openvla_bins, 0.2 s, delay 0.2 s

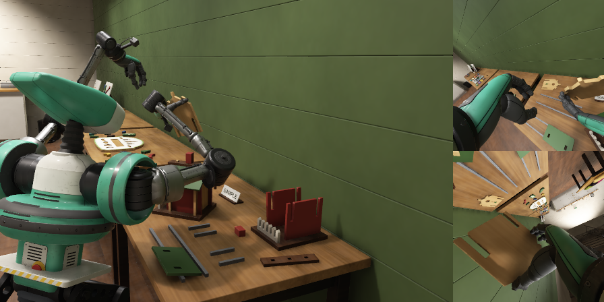R -202 -175 1549, 58 -28 76, -68 35 65, 96, tips 16 -18 120, 21 111 120, 4 115 124, -12 107 121, -28 104 103. L -349 -268 1552, 22 90 38, -26 43 -86, 28, tips 15 -25 124, 24 -68 125, 6 -68 125, -10 -40 66, -22 -39 59. Base. Camera 576, 2 -97 -23

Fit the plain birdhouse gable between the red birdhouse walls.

99 127 139 130 111 108 255 128 128 128 128 128 128 128 128 128 128 128 128 128 128 128 128 128 128 128 128 128 74 128 128 128 128 128 128 128 128 128 128 128 128 128 128 128 128 128 128
